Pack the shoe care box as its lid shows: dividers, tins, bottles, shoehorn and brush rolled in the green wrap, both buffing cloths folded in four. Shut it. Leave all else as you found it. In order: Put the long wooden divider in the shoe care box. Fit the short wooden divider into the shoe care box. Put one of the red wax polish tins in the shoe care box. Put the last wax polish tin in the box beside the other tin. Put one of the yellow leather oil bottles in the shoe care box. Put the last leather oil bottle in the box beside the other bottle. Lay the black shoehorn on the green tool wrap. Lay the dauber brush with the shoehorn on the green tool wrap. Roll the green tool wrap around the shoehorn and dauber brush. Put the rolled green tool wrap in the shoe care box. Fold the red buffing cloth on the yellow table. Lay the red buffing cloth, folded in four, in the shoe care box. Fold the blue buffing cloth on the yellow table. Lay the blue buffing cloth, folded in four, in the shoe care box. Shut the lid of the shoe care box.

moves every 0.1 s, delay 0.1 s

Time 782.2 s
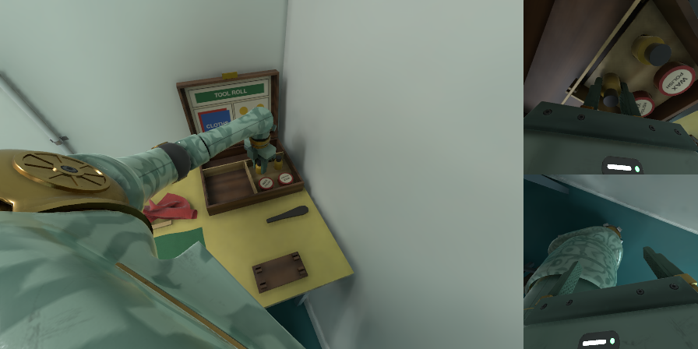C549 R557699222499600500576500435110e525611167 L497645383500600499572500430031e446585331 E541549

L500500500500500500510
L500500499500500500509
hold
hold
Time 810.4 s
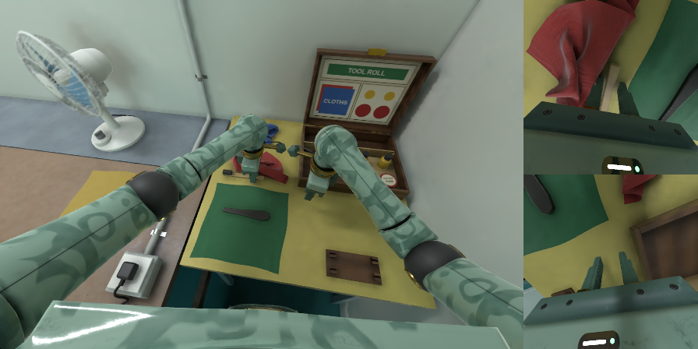C555 R535639329493600502530500595030e578601270 L492649352500600500486500401027e449584295 E503554

hold
hold
L499500499500500500495
hold
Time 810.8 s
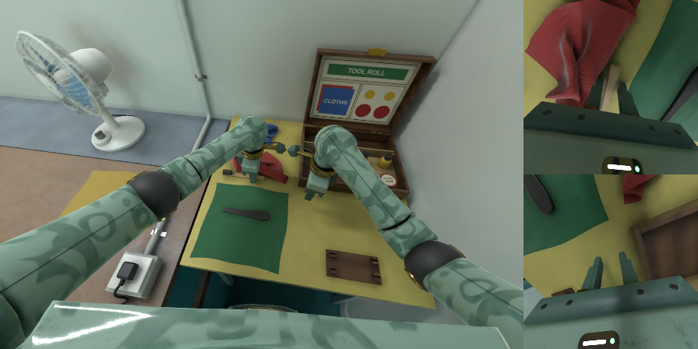C555 R535639329493600502530500595030e578601270 L492649353500600500486500401027e450584295 E503554

L500499500500500500495
hold
L500500500500500500495
L500500499
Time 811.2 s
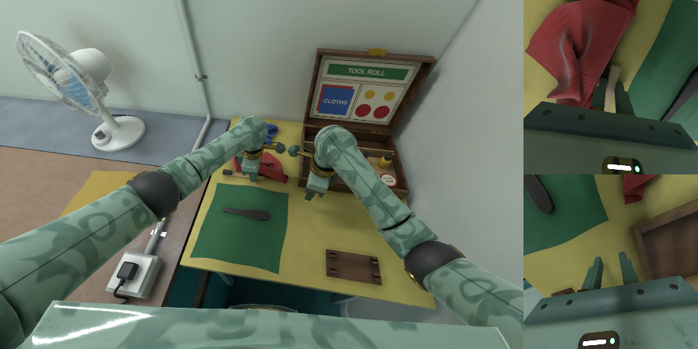C555 R535639329493600502530500595030e578601270 L492649353500600500486500401015e450584295 E503554

hold
hold
L500500500500500500495
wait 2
L500492500
L500484498
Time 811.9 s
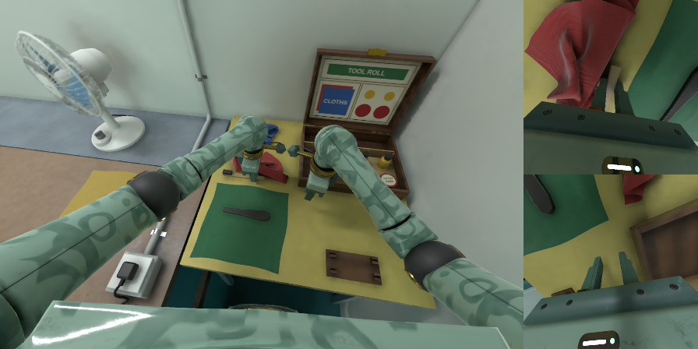C555 R535639329493600502530500595030e578601270 L492649353500600500486500401015e450584295 E503554

L501479493
L502480485
L503486473
L505494463
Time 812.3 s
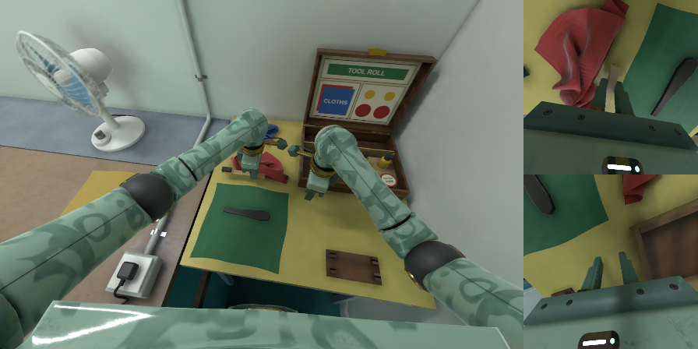C555 R535639329493600502530500595030e578601270 L493642350500600500486500401015e446585294 E503554

L506498457
L506498456
L506499456
L506500458
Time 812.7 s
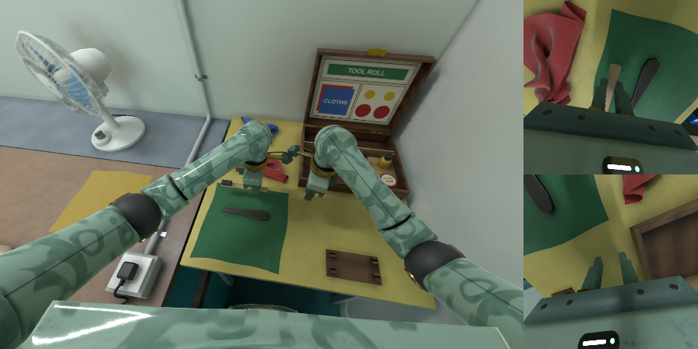C555 R535639329493600502530500595030e578601270 L495640333500600501486501401015e439593287 E503554

L505504464
L504509473
L503512484
L501511494
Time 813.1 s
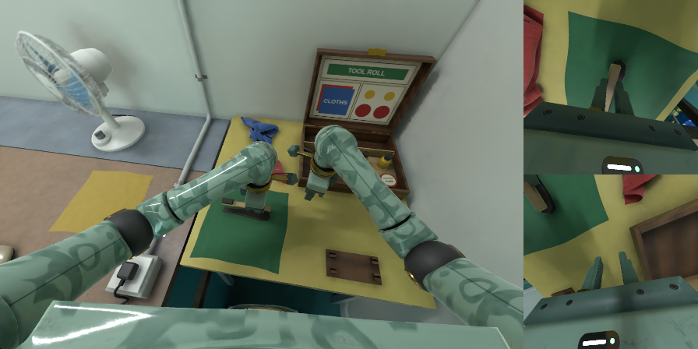C555 R535639329493600502530500595030e578601270 L497642319500600501486501401015e435598282 E503554

L500507498
L500502499500499500500
hold
hold
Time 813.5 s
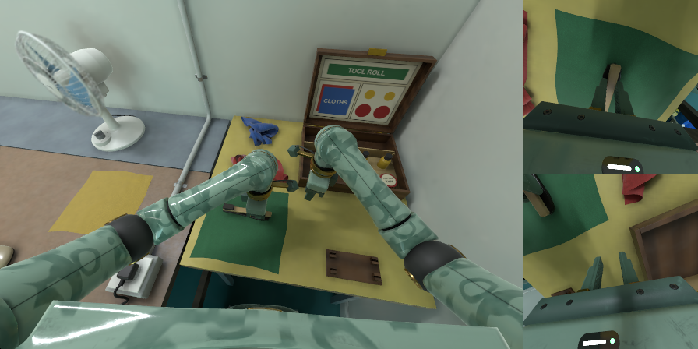C555 R535639329493600502530500595030e578601270 L498645317500600500487500401015e436599280 E503554

hold
L500500500
L500501500
L500502499
L500502499
hold
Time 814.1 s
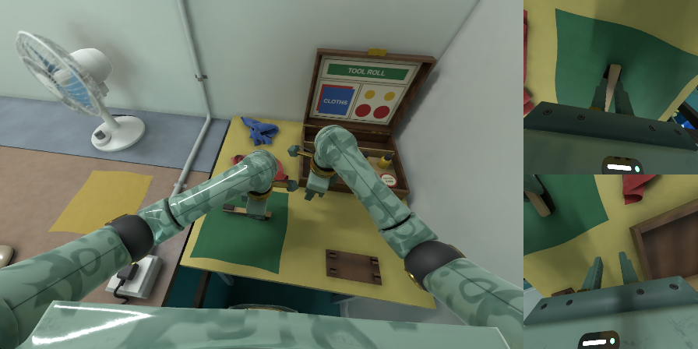C555 R535639329493600502530500595030e578601270 L498645317500600500487500401015e436599280 E503554

L500501500
L500502500
L500502499
L500501499
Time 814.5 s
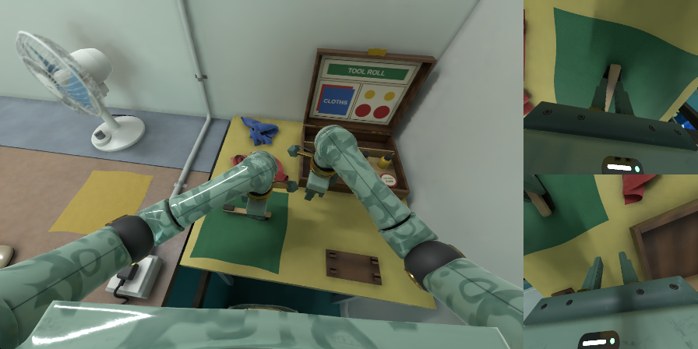C555 R535639329493600502530500595030e578601270 L498646317500600500487500401015e436599280 E503554

L500501499
L500502500
L500502500
hold
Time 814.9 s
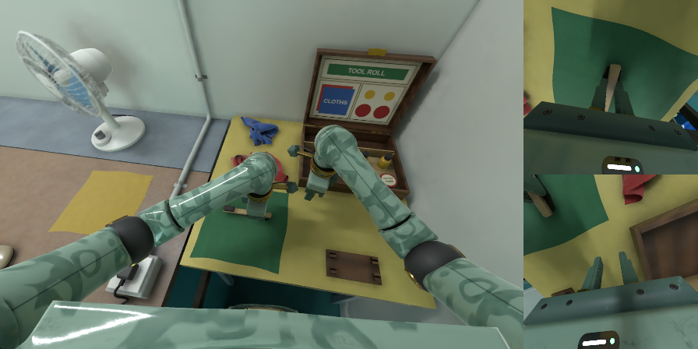C555 R535639329493600502530500595030e578601270 L498647317500600500487500401015e436600279 E503554

hold
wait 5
L500500499500500500511
hold
hold
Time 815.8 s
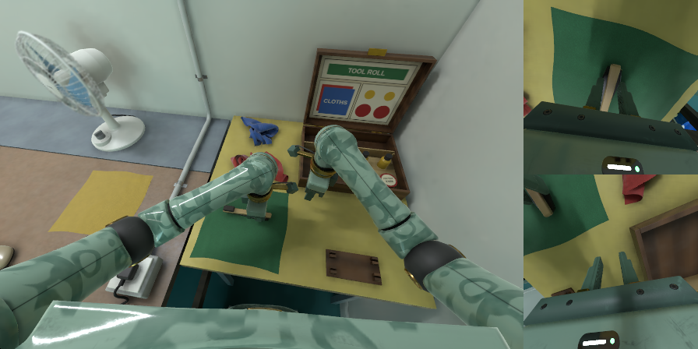C555 R535639329493600502530500595030e578601270 L498647317500600500487500401026e436600279 E503554

L500499500
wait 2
L500498500
R499500500500498500500 L500492500
R497500500500496499504 L499484500500500500504
R494500500500495498500 L496480503
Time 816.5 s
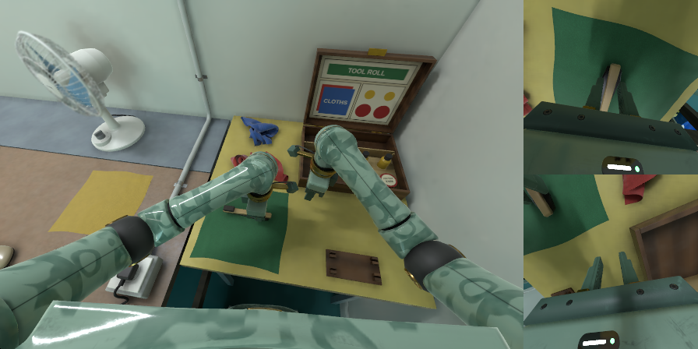C555 R535639329493600502529500596030e578601270 L498646317500600500487500401026e436599280 E503554

R491500501499495498500 L490480507
R485501501499496498500 L480487514
R479502502500496498500 L472495521
R476502502500497498500 L468500524
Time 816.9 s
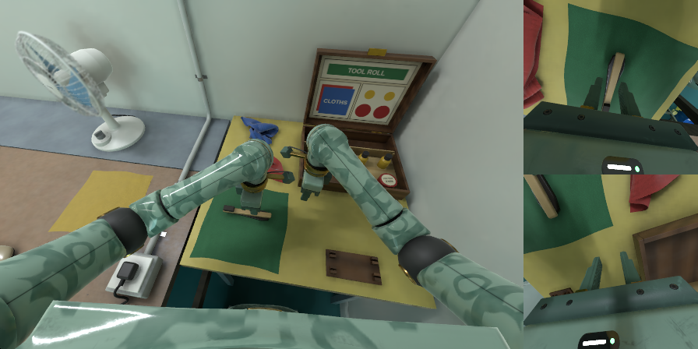C555 R531639330496600501523500597034e575600272 L493638320500600500487500401030e432596283 E503554

R476502502500497499500 L467500525500501500503
R477501502500497499500 L466500525e485496501
R477502502500497499500 L467500525
R478503502500497498500 L469503522
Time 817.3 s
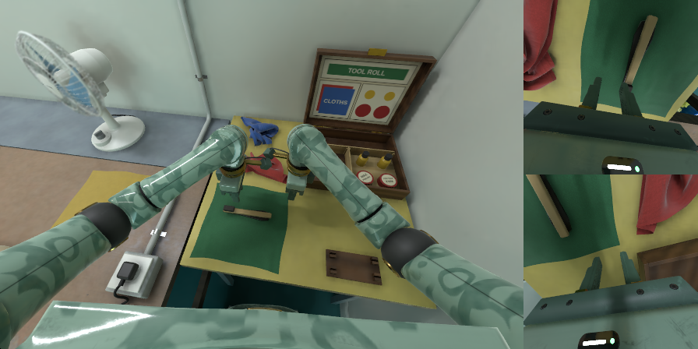C555 R521640331498600500518500598034e567599276 L479638331500600500486500401033e424594284 E503554

R481505501500497499500 L474506519
R489511501 L484513512
R495515500500500500500 L494519505
R499514500 L499518500
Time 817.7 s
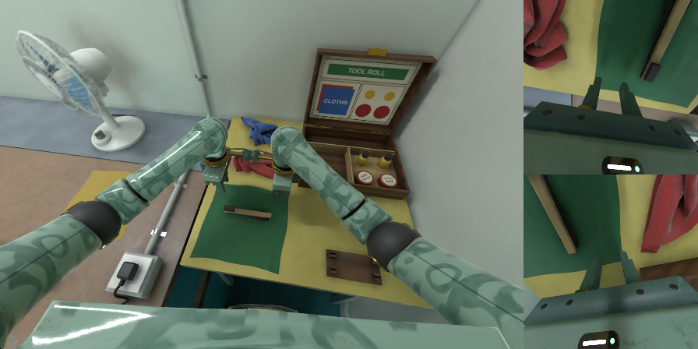C555 R513643331500600500514500599034e561598278 L468642339500600500486500401033e421593284 E503554

R500510499 L500513500
R500505499 L500507499
L500502499
hold
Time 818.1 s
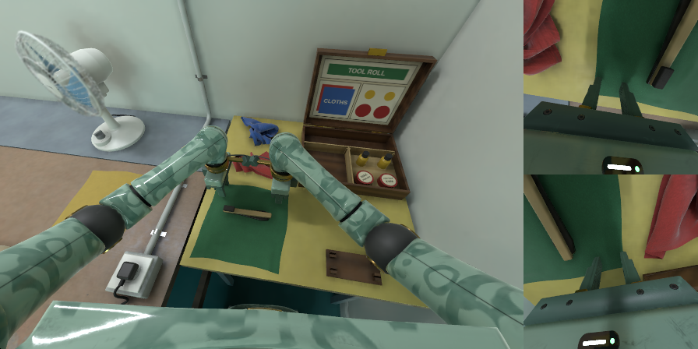C555 R513648331500600500514500599034e560598277 L468648339500600500486500401033e422594283 E503554

hold
R500502500 L500502500
R500504500 L500504500
R500503499 L500503499
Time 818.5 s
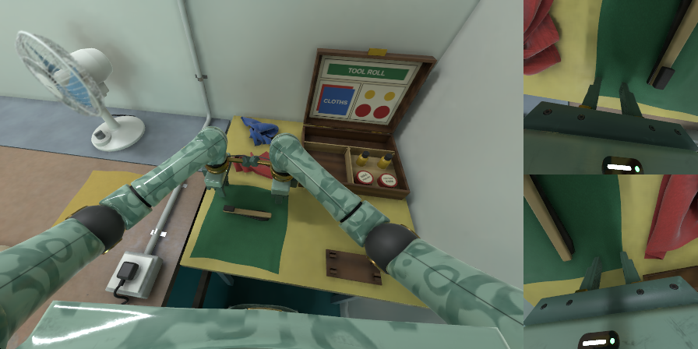C555 R513648332500600500515500599034e560598277 L468648339500600500486500401033e422595283 E503554

hold
hold
hold
R500500500 L500500500
R500501500 L500502500
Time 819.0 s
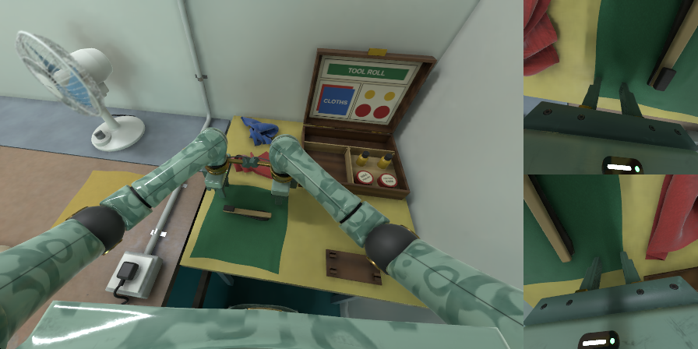C555 R513649331500600500514500599034e560598277 L468649339500600500486500401033e422595282 E503554

R500502500
R500503500 L500503499
R500503500 L500503499
R500503499
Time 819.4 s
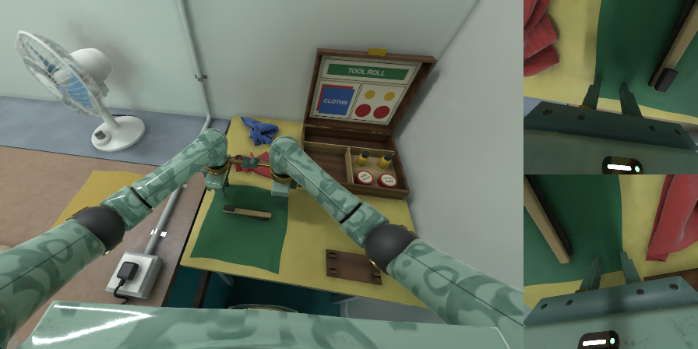C555 R513650332500600500514500599034e560598277 L468650339500600500486500401033e422595282 E503554

R500503499500500500494 L500503499500501500493
R500503499 L500503498
R500503498500500500492 L500502497499500500494
R500503497 L499503496
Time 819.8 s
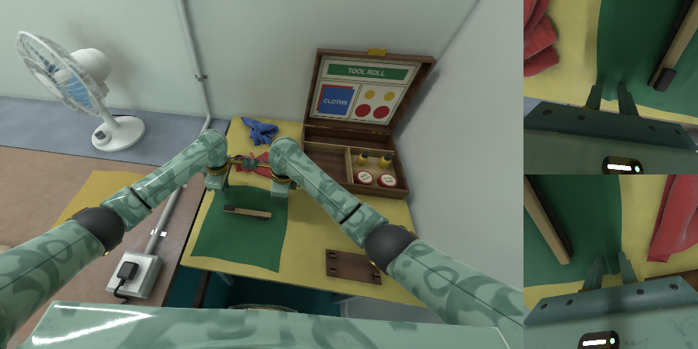C555 R513651331500600500514500599021e560599277 L468650339500600501485501401021e422595282 E503554

R500503497500500500495 L499503497499500500495
R500503496 L499503496
R500502496499500500495 L499502496499500501494
L499503496
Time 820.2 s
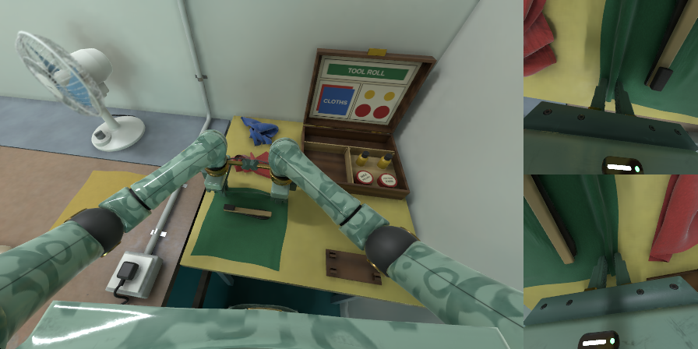C555 R512651330500600500514500599011e561599276 L468650338500600501485501401010e421595282 E503554

R500502497500500500497 L499503496499500500497
R500503496 L499503496
R500503496 L499502496
R500503496 L499503496
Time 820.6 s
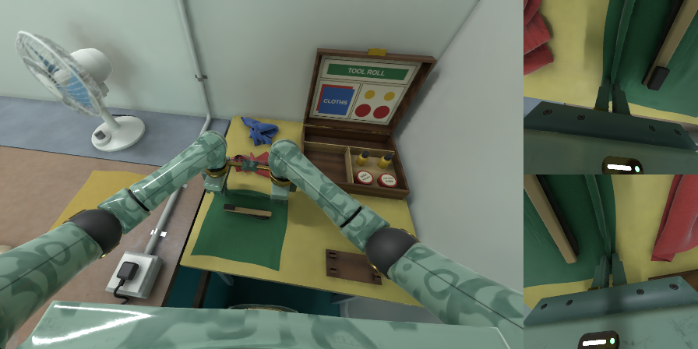C555 R512651330500600501514499599008e561600276 L468650337500600500486500401008e421596281 E503554

hold
L500503497
R501502498
hold
hold
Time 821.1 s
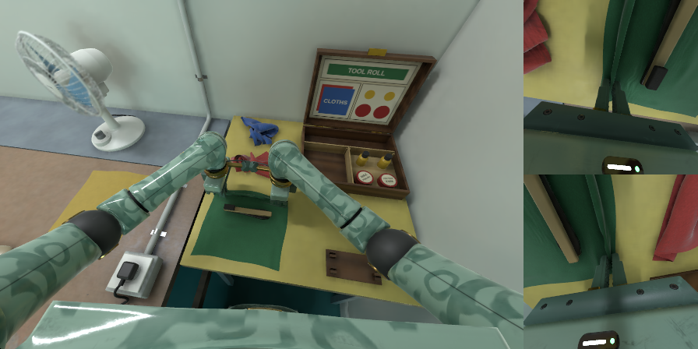C555 R512651329500600500514500599008e561600275 L468650336500600500486500401008e420596281 E503554

R501503499
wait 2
R501500498500500499500 L499500498500500500500
R501496498501500499500 L499496497501500500500
R501492497503500499500 L499492497503500500500
R501489496504500499500 L499489496504500499500
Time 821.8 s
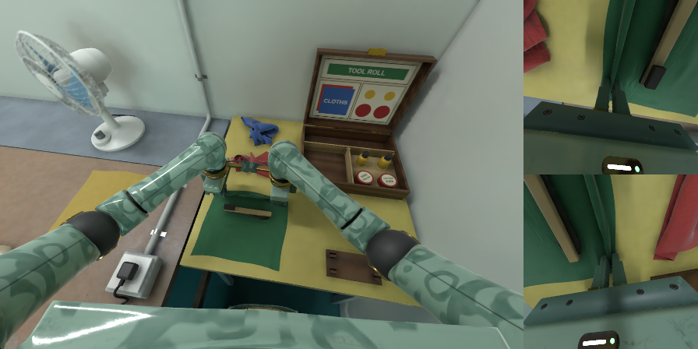C555 R513650328500600501514499599008e561600274 L467649335500600501486501401008e419596280 E503554

R500489495506500499500 L499490495505500499500
R499491494507500499500 L499491494507500499500
R500492493507500498500 L498492492508500499500
R500492492508500498500 L498492491508500499500
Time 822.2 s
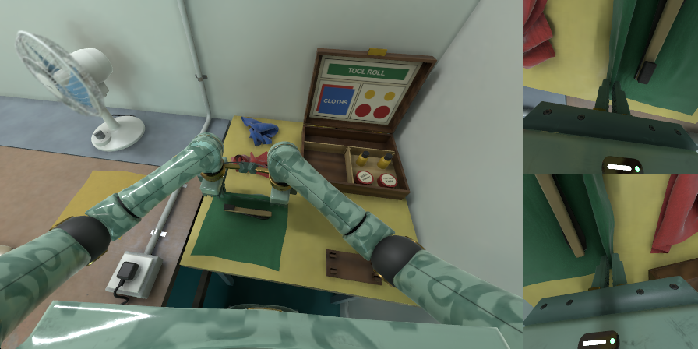C555 R512646326501600510514490599008e564602272 L467645334501600509486509401008e415596277 E503554

R499493492508500499500 L498493491508500499500
R499494492508500499500 L498493492508500499500
R500495491508500498500 L498495491508500499500
R499496490508500498500 L498496490508500499500
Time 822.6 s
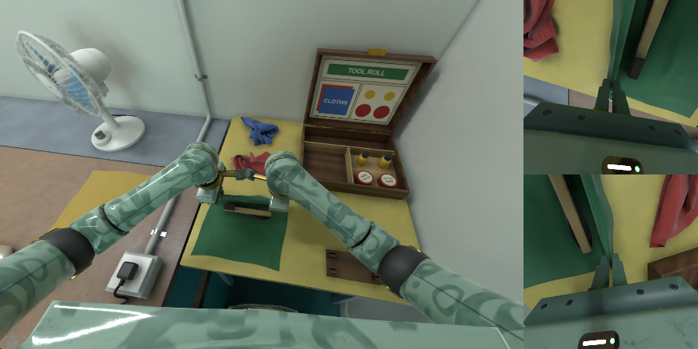C555 R512643323503598521514478597008e566604268 L466642330503598521486522403008e410598272 E503554

R499498491508500498500 L498498489508500499500
R499499490508500499500 L498499489508500499500
R499499490508500499500 L499499489508500499500
R499499490508500498500 L498499489508500499500
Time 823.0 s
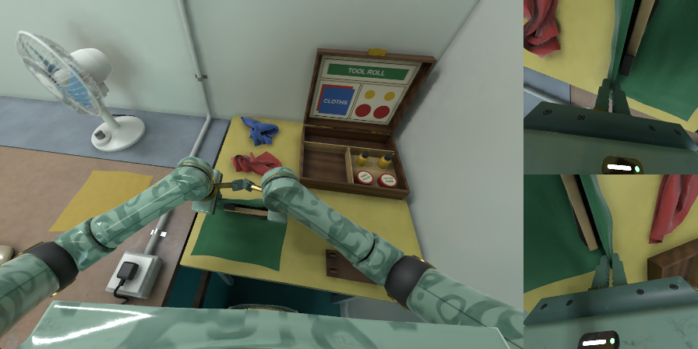C555 R512642319505594533513467593008e569606264 L466641326505594533487533407008e405599265 E503554

R500500490508500498500 L498500489508500499500
R499501490508500499500 L498502490508500499500
R499504491508500499500 L499503491508500499500
R499505492508500498500 L498504491508500499500
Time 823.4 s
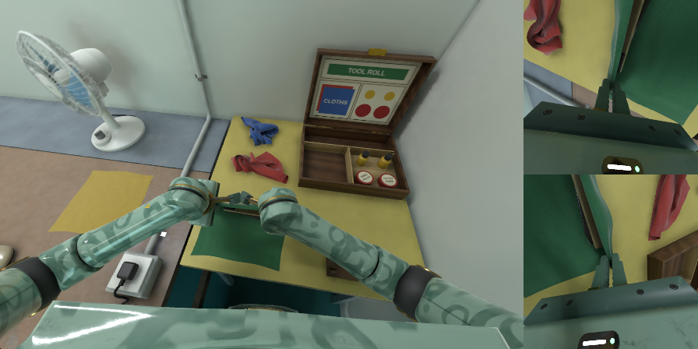C555 R511642315506589544513455589007e571608260 L465641321506590544487544411008e401600259 E503554

R499505492508500498500 L498505491508500499500
R499505491508500499500 L498506491508500499500
R500504493506500499500 L499504492507500499500
R500503495504500499500 L499502495505500499500
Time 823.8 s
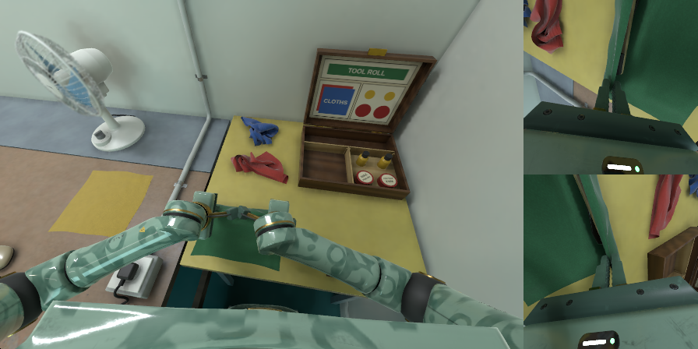C555 R511644312508583555512445583006e574609257 L465643318507584554488555417008e397600253 E503554

R500502498502500500500 L499502497
hold
L500500500
hold
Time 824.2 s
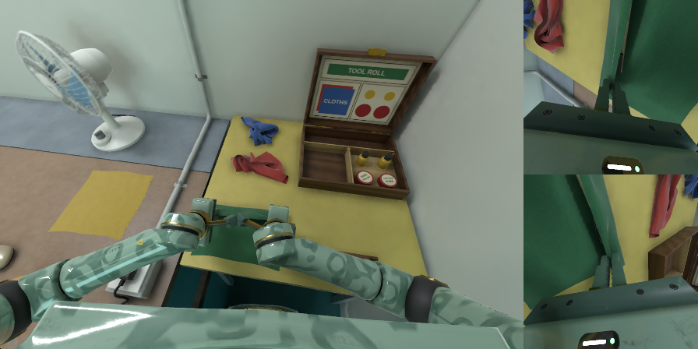C555 R510645310508581558512442580006e575609256 L465644316508581558488559420008e396599250 E503554

hold
hold
hold
R500500499500500500503 L500500499500500500505
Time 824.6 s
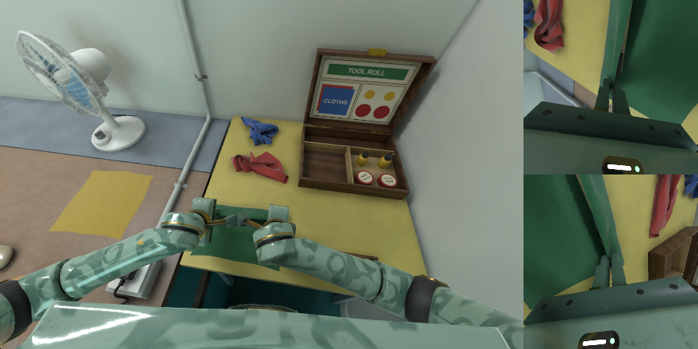C555 R510645310508581558512442580006e575609256 L465644316508581558488558420008e396600250 E503554

R500500498500500500510 L500500499500500500509
L500500498
R499499498500500500518 L500499498500500500508
R499499498 L500499498
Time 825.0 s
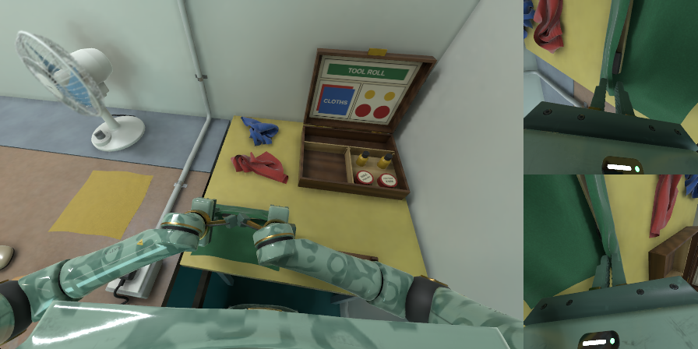C555 R511645310508581558512442580006e575609256 L465644316508581558488558420017e396600250 E503554

R499500498 L500500498
hold
hold
hold
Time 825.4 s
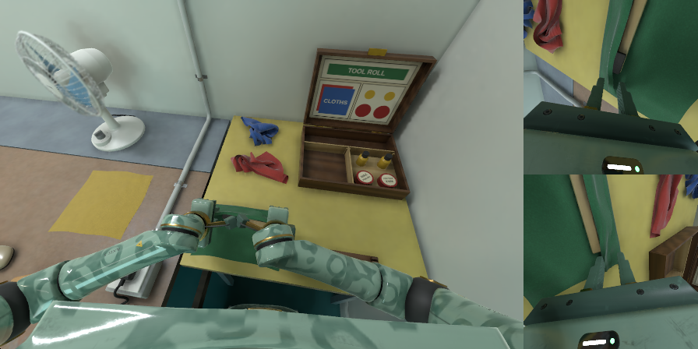C555 R510645309508581558512442580024e574609255 L465644315508581558488558420025e396600250 E503554

hold
hold
R500496495 L500496495
R499492491 L499492491
R498489487 L498489487
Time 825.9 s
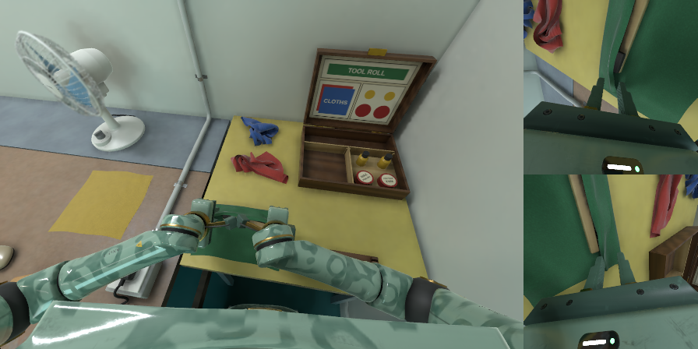C555 R510644309508581558512442580024e574610255 L465643315508581558488558420025e396599249 E503554

R497488485500500499504 L498488485499500500503
R497490484496500500500 L497490484495500501500
R496493485491500501500 L497493485491500502500
R496496485487500502500 L497496486487500502500
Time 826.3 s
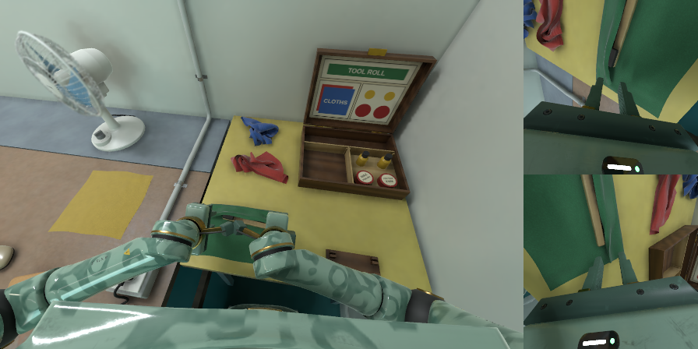C555 R509640303508583556511444582028e572612250 L464639309508583555488556418028e394599247 E503554

R496497486485501502504e480505487 L497498487485499503504
R495497486484501502500 L497498487484499503500
R495497488485500502500 L497498488484500503500
R497498492490500501500e491500501 L498499492490500502500
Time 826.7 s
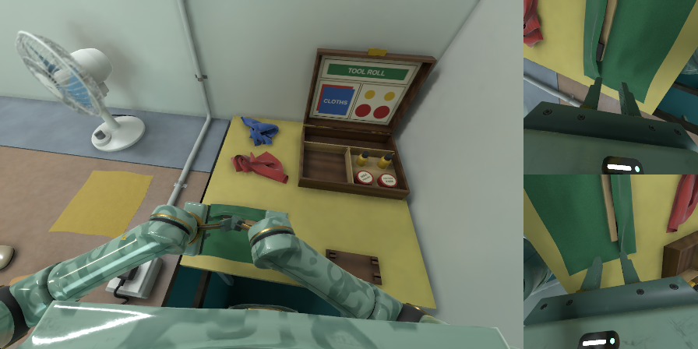C555 R507638297505593537513462592032e563614244 L462638303505593538487538408032e396600249 E503554

Re511495521
Re520492531 L501500499499500500500
Re522489533
R500500500e521486535
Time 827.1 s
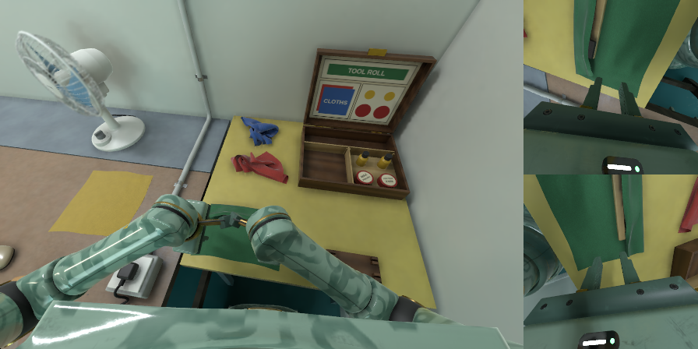C555 R506638295505596529513470595032e564613250 L462637301504596529486529405032e398601250 E503554

R500499500500500501500e520482537
Re518479538
R500500500e515475539
R499500499499500500503e512473538 L500500499499500500503
